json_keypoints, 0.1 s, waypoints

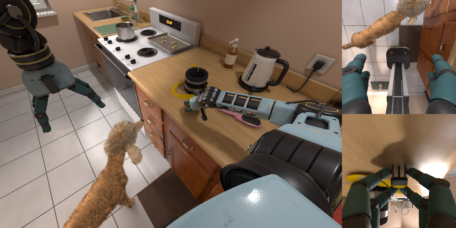R 490 -476 215, 61 -17 -77, 28 96 0, 30, tips 19 -23 132, 19 23 131, -19 10 131, -19 -10 131. L 472 -1 494, 0 0 -100, 0 -100 0, 112, tips 19 66 131, 19 -66 131, -19 -66 131, -19 66 131. Camera 111 -43 768, 53 -41 -74, -61 -79 0
{"right": {"points": [417.1, -455.6, 308.3, 483.3, -500.3, 215.3, 497.0, -452.7, 215.4], "thumb": [18.6, -22.6, 131.9], "index": [18.6, 23.2, 131.3], "middle": [-18.6, 9.6, 131.0], "ring": [-18.6, -9.6, 131.0]}, "left": {"points": [471.5, -0.8, 613.9, 472.0, -66.9, 494.1, 471.8, 64.8, 493.8], "thumb": [18.6, 66.1, 131.0], "index": [18.6, -66.1, 131.0], "middle": [-18.6, -66.1, 131.0], "ring": [-18.6, 66.2, 131.0]}}

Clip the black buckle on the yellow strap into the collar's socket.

{"right": {"points": [416.8, -455.0, 307.7, 485.2, -492.8, 215.1, 494.8, -459.6, 215.0], "thumb": [18.6, -21.0, 131.9], "index": [18.6, 20.4, 130.4], "middle": [-18.6, 7.0, 130.1], "ring": [-18.6, -6.1, 129.8]}, "left": {"points": [471.4, -1.3, 614.1, 472.0, -67.3, 494.2, 471.6, 64.4, 494.0]}}
